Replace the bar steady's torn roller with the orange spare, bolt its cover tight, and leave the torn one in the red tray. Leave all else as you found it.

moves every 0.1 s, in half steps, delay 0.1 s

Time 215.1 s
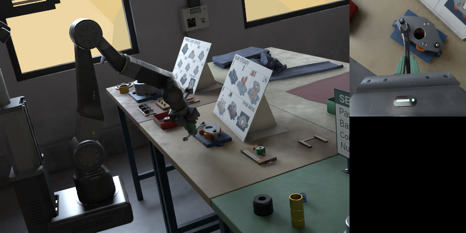C519 R492660654523590537585500448012e414540622

R504498516
R504498516
R502500512
R501498506
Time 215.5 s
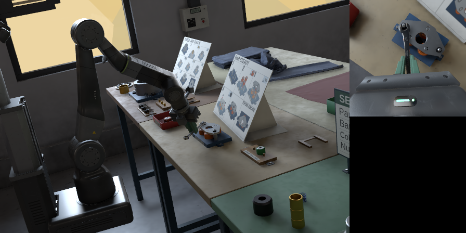C519 R493660658523590537585500448012e415540624

hold
R500498500
hold
R498500501502502499500
R493500504502510499500
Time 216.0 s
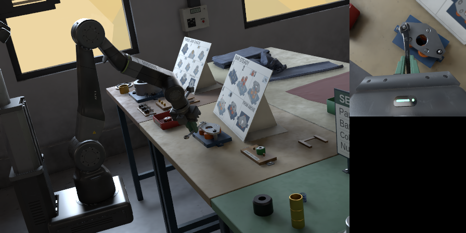C519 R493660659523590537585500448012e415540624

R488498507500520500500
R481498512500530500500
R477498517500536500500
R479498520501538502500
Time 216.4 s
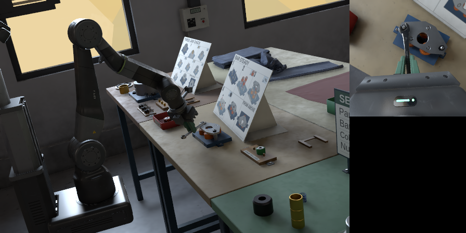C519 R490660661529590532575499434012e410539625

R480500522503538501500
R481500524502538499500
R482498525502538499500
R483498527503538501500
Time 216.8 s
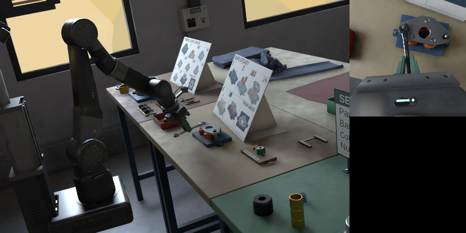C519 R486660664537590524556499417012e408539626

R485498528503538501500
R488500529503540501500
R489500531503540501500
R492500531503540501500
